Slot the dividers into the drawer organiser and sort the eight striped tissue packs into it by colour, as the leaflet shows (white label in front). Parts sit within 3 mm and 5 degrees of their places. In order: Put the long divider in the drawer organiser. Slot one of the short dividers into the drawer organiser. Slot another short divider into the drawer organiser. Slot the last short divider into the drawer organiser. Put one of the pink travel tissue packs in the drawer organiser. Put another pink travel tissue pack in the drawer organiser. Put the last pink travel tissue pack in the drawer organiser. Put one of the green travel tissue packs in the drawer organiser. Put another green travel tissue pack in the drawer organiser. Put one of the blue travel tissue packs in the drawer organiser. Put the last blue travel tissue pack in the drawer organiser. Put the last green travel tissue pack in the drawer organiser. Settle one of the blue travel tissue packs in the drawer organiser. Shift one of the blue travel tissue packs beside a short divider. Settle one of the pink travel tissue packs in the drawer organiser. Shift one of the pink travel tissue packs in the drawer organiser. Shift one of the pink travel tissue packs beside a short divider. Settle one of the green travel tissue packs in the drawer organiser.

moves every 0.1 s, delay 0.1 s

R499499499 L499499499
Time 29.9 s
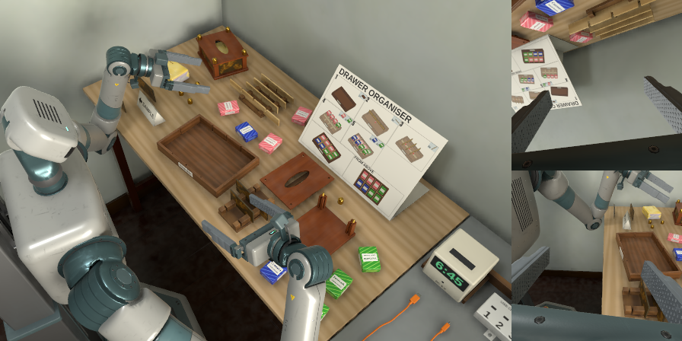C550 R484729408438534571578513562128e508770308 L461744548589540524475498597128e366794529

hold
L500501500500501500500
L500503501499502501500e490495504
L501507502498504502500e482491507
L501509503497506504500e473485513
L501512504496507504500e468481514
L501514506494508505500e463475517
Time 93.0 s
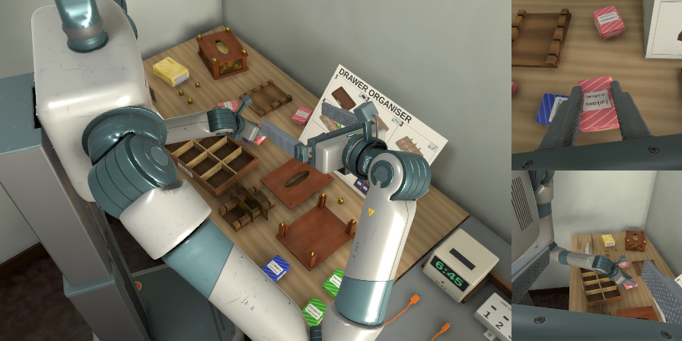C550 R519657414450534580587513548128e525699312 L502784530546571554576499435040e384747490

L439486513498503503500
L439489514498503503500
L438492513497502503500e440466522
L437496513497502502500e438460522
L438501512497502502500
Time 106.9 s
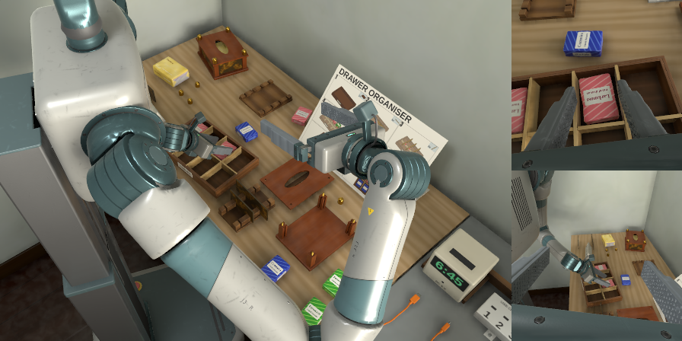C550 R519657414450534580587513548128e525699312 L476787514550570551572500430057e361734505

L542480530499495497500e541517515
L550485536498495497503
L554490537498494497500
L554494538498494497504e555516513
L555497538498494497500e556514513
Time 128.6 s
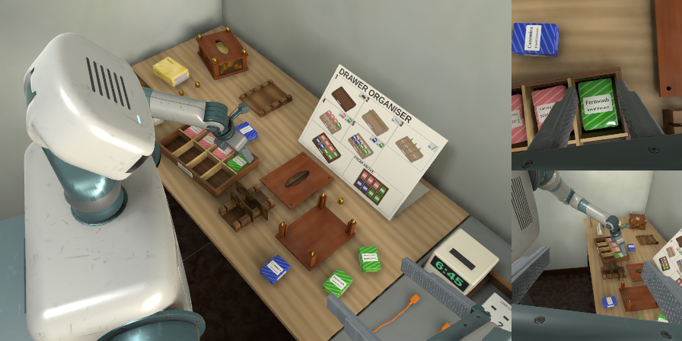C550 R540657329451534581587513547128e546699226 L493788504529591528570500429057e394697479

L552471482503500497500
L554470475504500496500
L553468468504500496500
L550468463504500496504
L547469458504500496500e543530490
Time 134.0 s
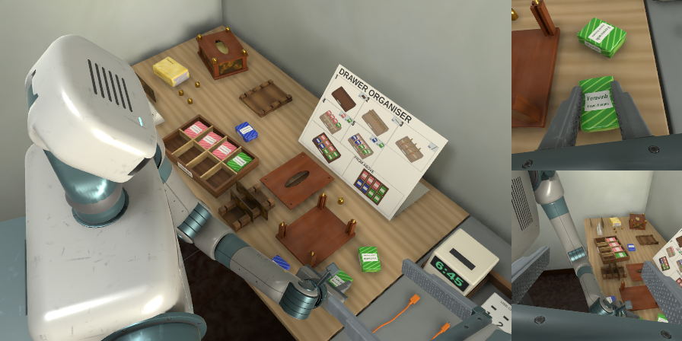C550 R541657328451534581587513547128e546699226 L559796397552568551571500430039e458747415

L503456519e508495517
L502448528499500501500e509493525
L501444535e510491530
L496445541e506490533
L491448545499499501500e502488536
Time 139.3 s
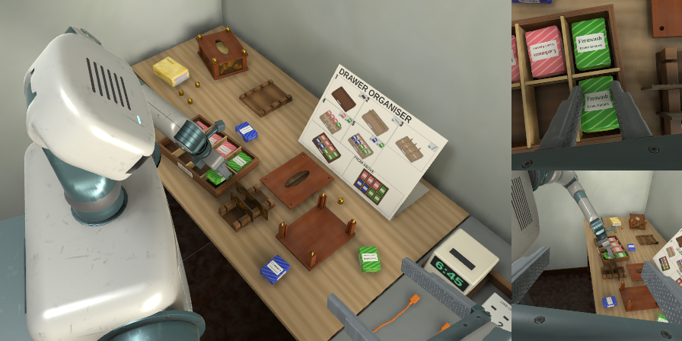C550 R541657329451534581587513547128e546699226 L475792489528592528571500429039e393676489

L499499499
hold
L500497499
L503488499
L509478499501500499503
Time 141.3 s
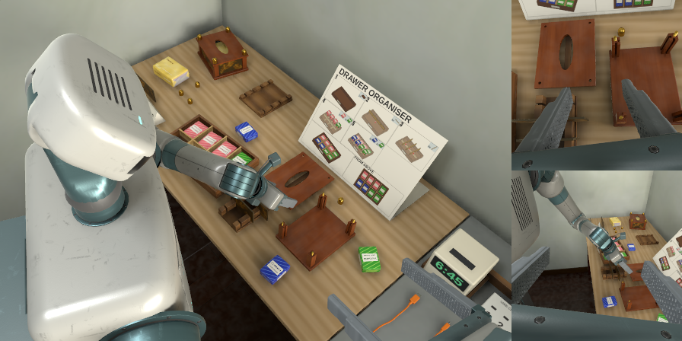C550 R541657329451534581587513547128e546699226 L522765439544578543570500428069e425730459

L504525439505500495500e508534447
L497533443505501495500e498526451
L491538447505501495500e490520456
L486543454504501495500e484515463
L482543461504501495500e482511469
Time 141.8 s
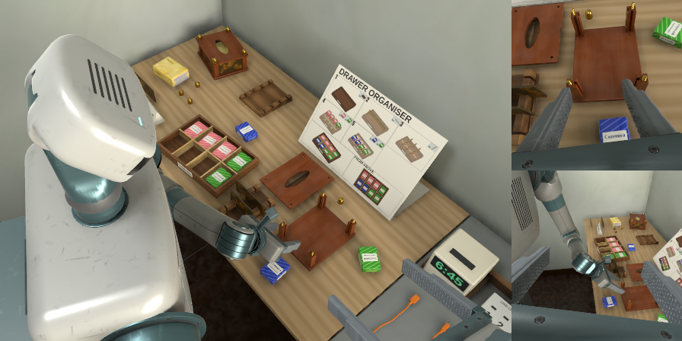C550 R541657329451534581587513547128e546699226 L521777417549572548570501428069e425741441

L483538472
L486528481502501497500
L491516490
hold
hold
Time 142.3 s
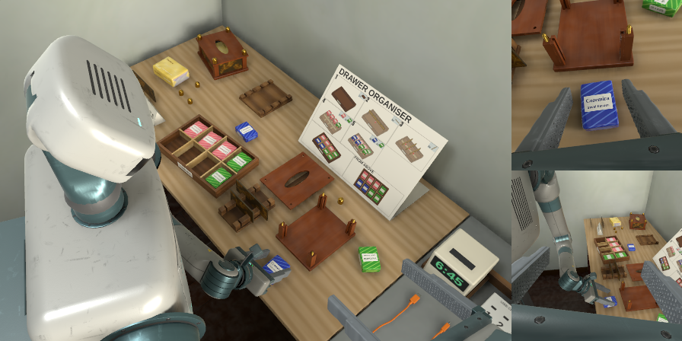C550 R541657329451534581587513547128e546699226 L516790406553568551569500428069e419744431

L499500501
hold
hold
hold
L499500501
L499500502
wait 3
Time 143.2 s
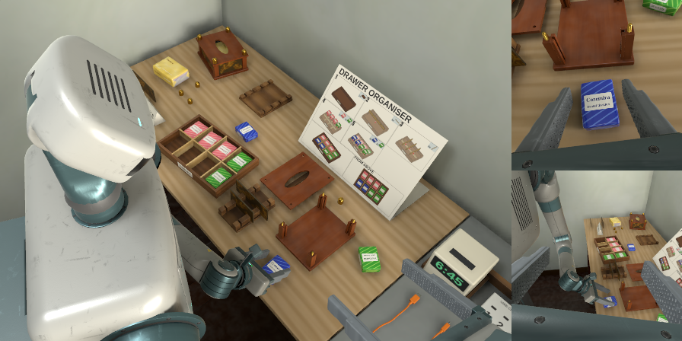C550 R541657329451534581587513547128e546699226 L516791407553568550569500427069e418744432

L501505502
L503511504
L503516505
L501515503
L500510501
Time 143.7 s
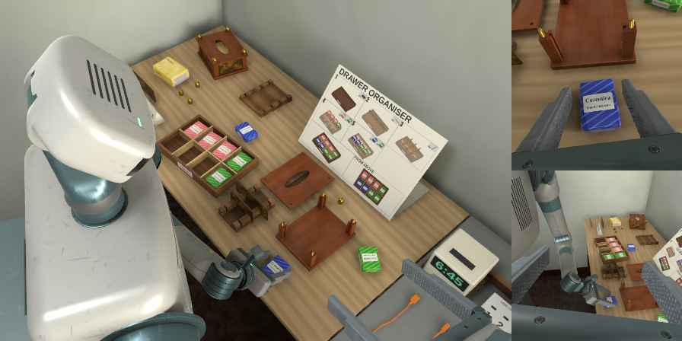C550 R541657329451534581587513547128e546699226 L517795408553568551569500427069e419744432

hold
hold
hold
L499499501500500500470
hold
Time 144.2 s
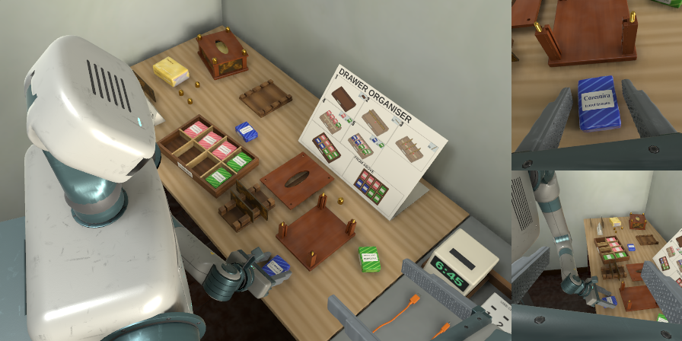C550 R541657329451534581587513547128e546699226 L517796408553568550569500427067e419744431

hold
L499500500
L499494500
L499484500e503499504
L499473500e504498505
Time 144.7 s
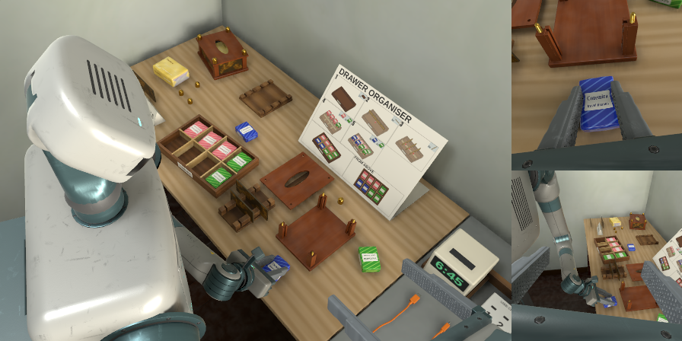C550 R541657329451534581587513547128e546699226 L517795408553568550569500427040e419744431

L499466501e504499505
L501464503e505499504
L504463508e508500506
L510461515500500500500e514498510
L517457525499499501500e521497516
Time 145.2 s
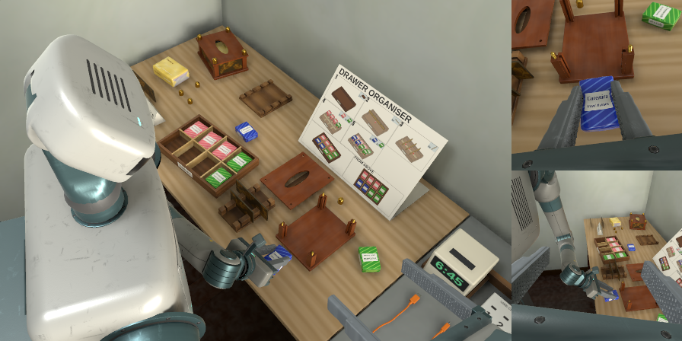C550 R541657328451534581587513547128e546699226 L518779410553568550569500427040e421743434

L522453534499499501497e526494522
L524450540499499501496e529491527
L521450544e527488531
L518451547499500501500e525485534
L514453549e521481537
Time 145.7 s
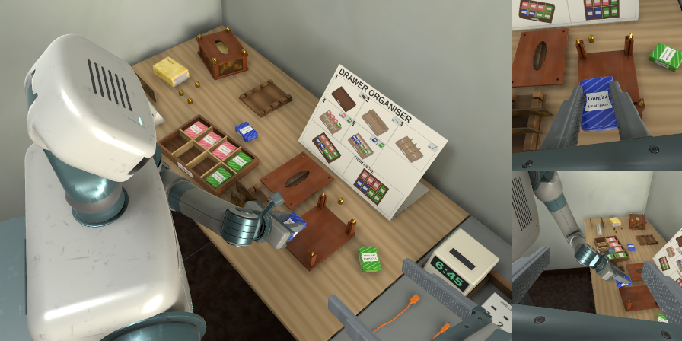C550 R541657329451534581587513547128e546699226 L527761424552570549569500428037e430740443

L511455552e517477539
L507457554499499501503e510473541
L503460557e503469543
L498462559e494465544
L493467560500499501497e483462546
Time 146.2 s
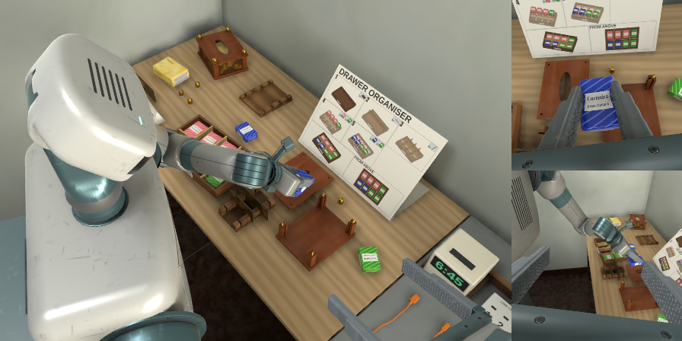C550 R541657329451534581587513547128e546699226 L532742447550572548569500428040e436730460

L487471561
L482475562
L476482563499500501500
L471487562
L468493557499500501500e443430533
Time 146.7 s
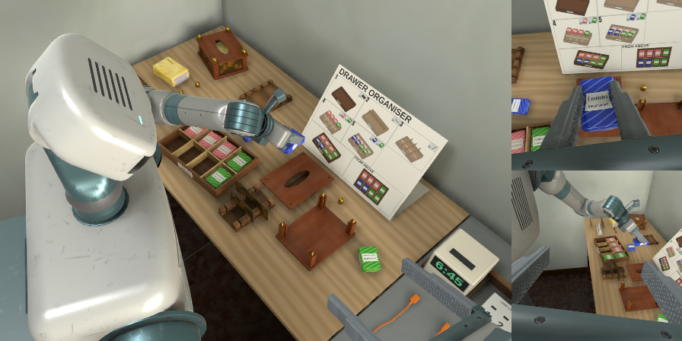C550 R541657329451534581587513547128e546699226 L526732474549573548570500428038e424711479

L467498549
L468502542e452456508
L466507538499499501500e451490486
L461512538e448516468
L454517539e446518461
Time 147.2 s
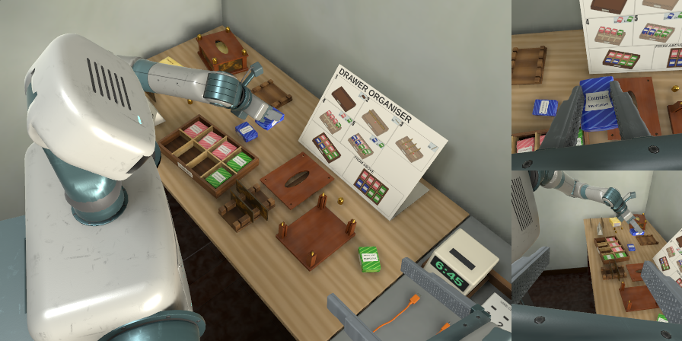C550 R541657329451534581587513547128e546699226 L511733497548575546570499428038e395690484

L448523538500499501500
L446527534
L445532529500499501500
L445536524500499501500
L445539518500499501500
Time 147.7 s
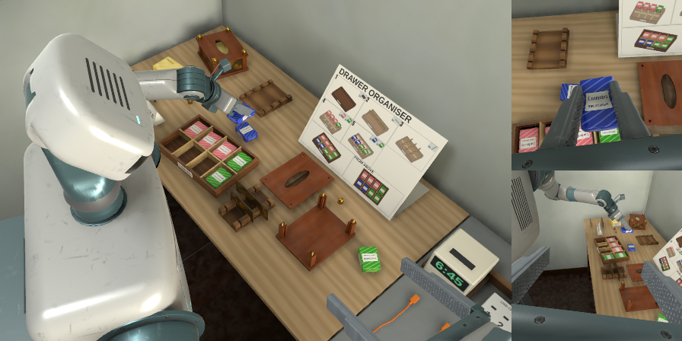C550 R540657329451534581587513547128e546699226 L490744510547576546570499429038e376692471

L446542513500499501500e466498466
L447544508500499501500e471500466
L447546504500499501500e475510460
L448548500499499501500e479514459
L450549496499499501500
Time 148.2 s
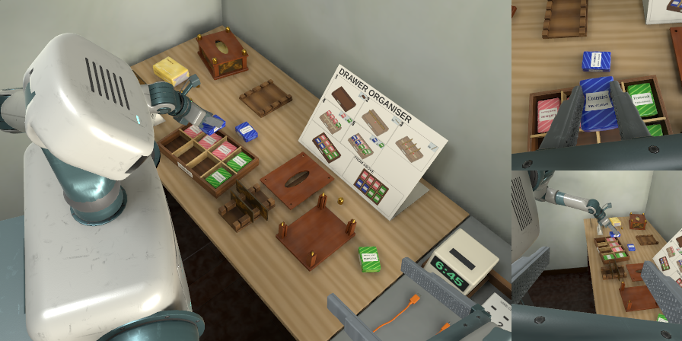C550 R541657329451534581587513547128e546699226 L468763515546577545571500429038e361692455

L453548493
L459543491499500501500
L467534491
L478522494
L489511496500499501500
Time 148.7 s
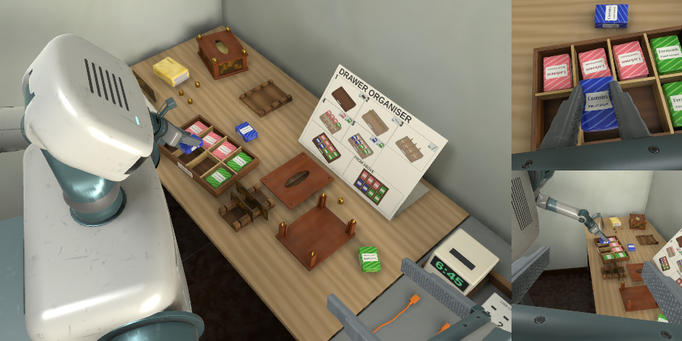C550 R540657329451534581587513547128e546699226 L450782513545578544571499429038e354695442

hold
L499500499
L499499499500500500500
hold
hold
L501503500496500504500
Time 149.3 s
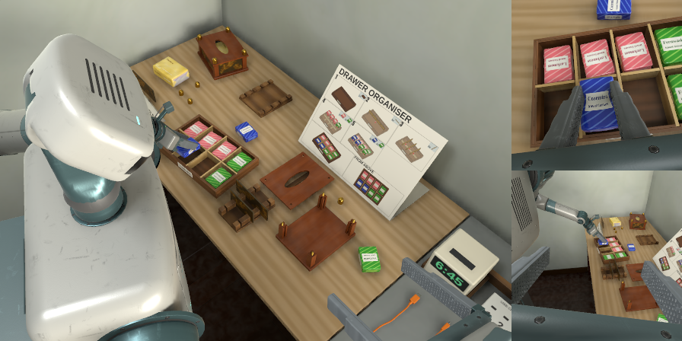C550 R541657329451534581587513547128e546699226 L448784512544578545571500430038e354696440

L503507501491501508500
L505513502488501512500
L504516502487501512500
L502516502489500510500
L500511501492500508500
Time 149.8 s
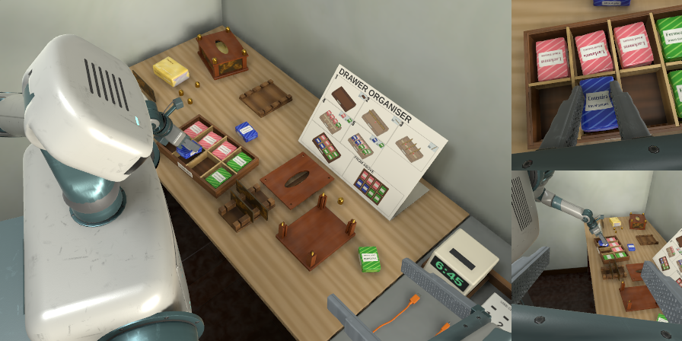C550 R541657329451534581587513547128e546699226 L450788513535587535571500429038e359691453

L499506499
hold
L499500498
hold
hold
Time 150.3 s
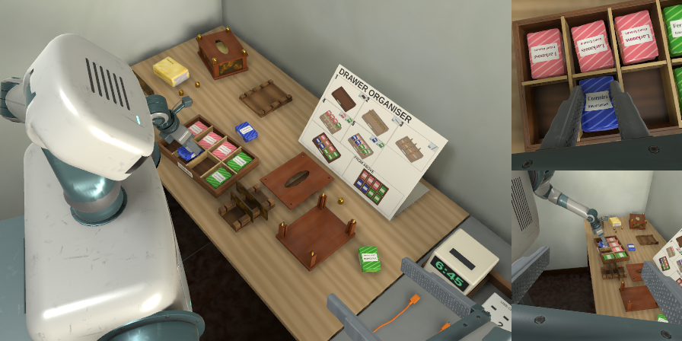C550 R540657329451534581587513547128e546699226 L450791513528591529571500429038e364689460

hold
hold
hold
L499498498
hold
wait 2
